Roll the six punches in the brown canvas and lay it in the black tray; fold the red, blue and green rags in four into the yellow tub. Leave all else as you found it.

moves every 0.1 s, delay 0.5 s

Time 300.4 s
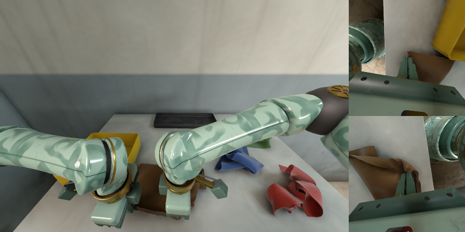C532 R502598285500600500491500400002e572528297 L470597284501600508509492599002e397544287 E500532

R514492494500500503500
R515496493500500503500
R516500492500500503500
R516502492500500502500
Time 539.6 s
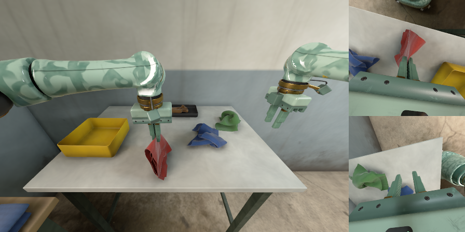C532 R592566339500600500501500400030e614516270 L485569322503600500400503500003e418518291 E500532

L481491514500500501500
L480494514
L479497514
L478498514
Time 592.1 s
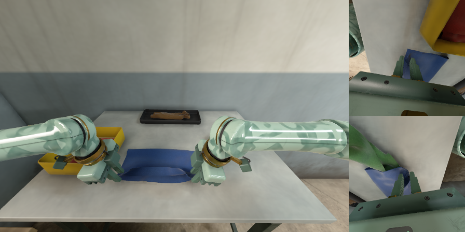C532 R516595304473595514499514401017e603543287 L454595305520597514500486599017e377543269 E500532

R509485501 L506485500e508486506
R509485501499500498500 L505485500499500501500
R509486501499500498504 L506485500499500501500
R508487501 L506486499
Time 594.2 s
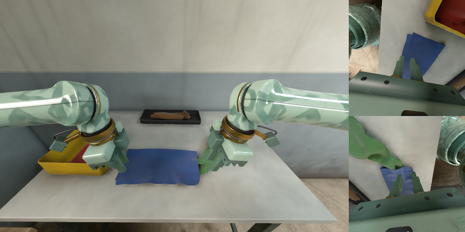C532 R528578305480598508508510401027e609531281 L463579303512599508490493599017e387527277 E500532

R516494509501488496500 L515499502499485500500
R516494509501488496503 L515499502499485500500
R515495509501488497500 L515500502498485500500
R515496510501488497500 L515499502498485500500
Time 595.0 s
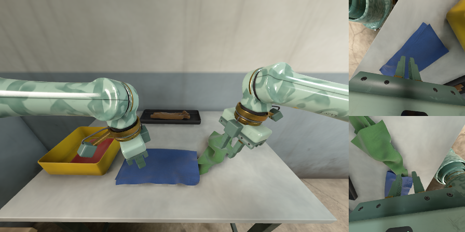C532 R542573313487599505543510410030e613532278 L475579306508599507449498586011e401519284 E500532

R511504513500488498500 L515505503499486501500
R510505513501488499500 L516506503499486501500
R510506513501488499500 L517506504499485500500
R511506513501488499500 L516506504499485500500
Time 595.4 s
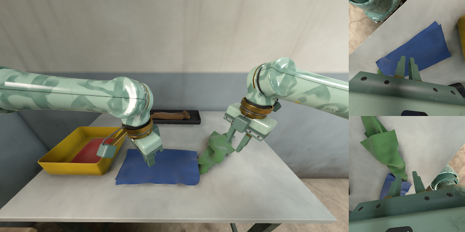C532 R548572318489599504559510420030e614533277 L482579307507600505431501572011e408516287 E500532

R510505514501488499500 L516506504499486501500
R510506513501488499500 L516506504499486501504
R511506513501488498500 L516506504499485501504
R511505513501488498503 L516506503499485500492
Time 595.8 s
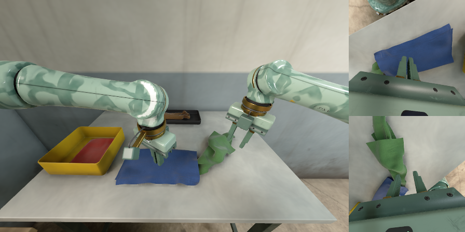C532 R553574323490599503573509432033e614536278 L489582308504600504417501555005e417514290 E500532

R510505514501488499500 L517505503499485500500
R510505513501488499500 L516505504499486501500
R510505512501489499500 L515505503499487501500
R508504510500491499500 L513505503499489500500
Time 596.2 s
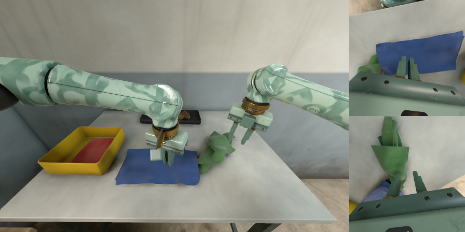C532 R557577329491600502584509447033e613540279 L496584311502600503407501536008e426513291 E500532

R505502508500494499500 L509503502500492500500
R504502505501496499500 L505502501500494500500
R502501502501498500500 L503500500
hold
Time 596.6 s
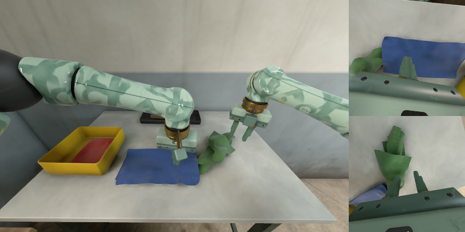C532 R562580335492600502593508463036e611543281 L503587312500600501401500514000e436512292 E500532

hold
hold
R500499499
hold
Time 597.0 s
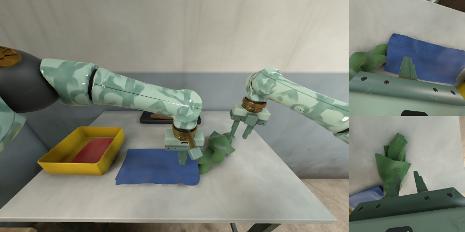C532 R564581339493600501596507473036e610545282 L507589313500600500400500501000e441513293 E500532

R500501499500498500500
R500502499500497500500
R501505499500495500500
R501507500500493500500
R501510500500491500500
R501511499500489499497
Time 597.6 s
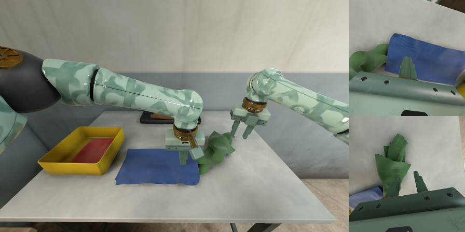C532 R565582339493600501596507473036e610545282 L508589313500600500400500500000e441513293 E500532

R501511499500489499500
R501511499501489500500
R501512499501490500500
R501512499500490500500 L500500499
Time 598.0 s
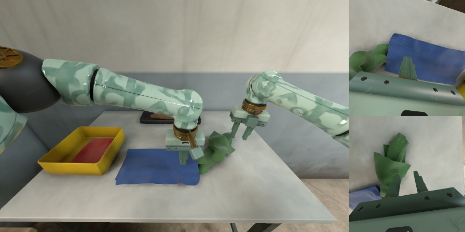C532 R565584339493600501598507480036e610547282 L508589313500600500400500500000e441513293 E500532

R501510500500491500500
R501508500500492500500
R500506499500494500500
R500504499500496500500
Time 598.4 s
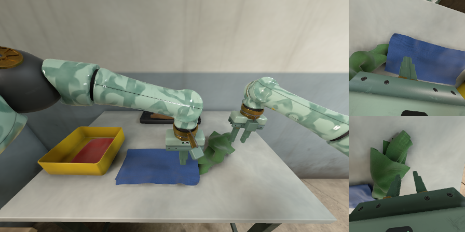C532 R565589339493600500600507497033e610551281 L508589313500600500400500500000e441513293 E500532

hold
hold
hold
R500504500
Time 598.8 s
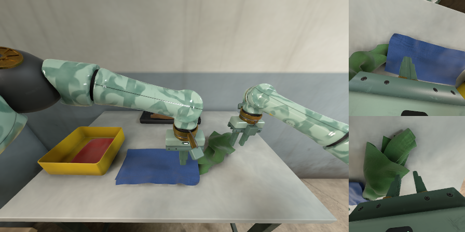C532 R566594339493600499599507510033e610554281 L508589313500600500400500500000e441513293 E500532

R500509500
R500511500
R500510500501500500500
hold
R500501499
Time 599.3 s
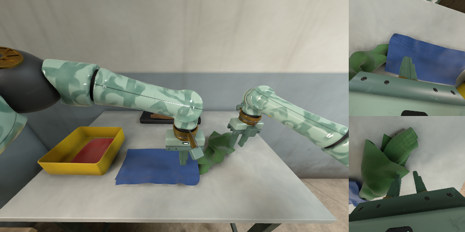C532 R566595339493600499599507514033e609555281 L508589313500600500400500500000e441513293 E500532

hold
hold
hold
R500500499
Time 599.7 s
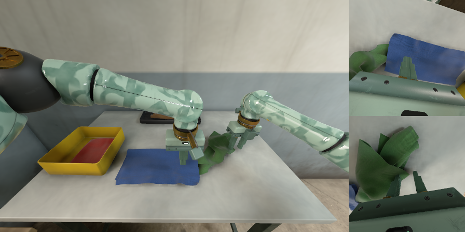C532 R566599339493600499599507514033e609558281 L508589313500600500400500500000e441513293 E500532

R500501499
R499502500
R499502500
hold
R500501499500500500496
R499502499
